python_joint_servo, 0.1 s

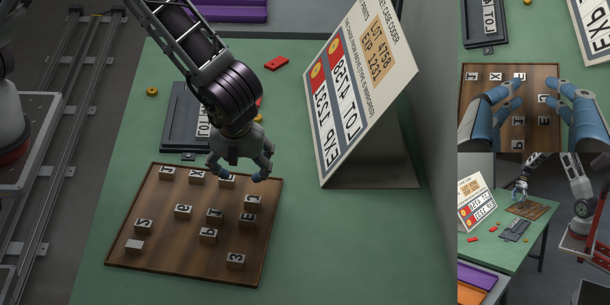R joints 25 33 102 29 57 -36, 824 -132 86, 6 42 -91, 99 -13 0, 38, tips 18 -27 147, 18 27 146, -18 28 146, -18 -28 146. Torso joints 355. Camera 857 -1201 927, -4 80 -60, 100 5 -1
arm.servo_j([0.438, 0.577, 1.772, 0.507, 0.991, -0.630])
arm.gripper.move(0.038)
arm.move_thumb(0.018, -0.027, 0.147)
arm.move_index(0.018, 0.027, 0.146)
arm.move_middle(-0.018, 0.028, 0.146)
arm.move_ring(-0.018, -0.028, 0.146)
torso.move(0.355)

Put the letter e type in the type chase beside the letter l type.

arm.servo_j([0.497, 0.644, 1.671, 0.474, 1.030, -0.634])
arm.gripper.move(0.039)
